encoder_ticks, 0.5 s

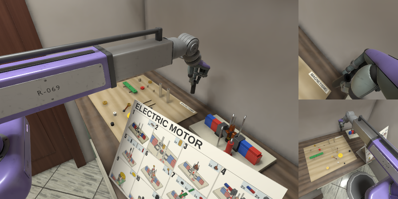R joints -5 89 188 7 -53 -12, 821 97 184, 0 0 -100, 97 24 0, 12, tips 15 33 122, 24 60 122, 6 59 123, -8 29 64, -17 31 57. Torso joints 696. Base. Camera 282 -422 584, 41 72 -57, 86 -51 -3
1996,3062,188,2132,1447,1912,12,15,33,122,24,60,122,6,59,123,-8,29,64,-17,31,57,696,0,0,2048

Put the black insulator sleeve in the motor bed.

2170,3063,260,2385,1297,1421,0,16,44,117,23,55,121,6,52,120,-8,29,63,-16,31,57,696,0,0,2048
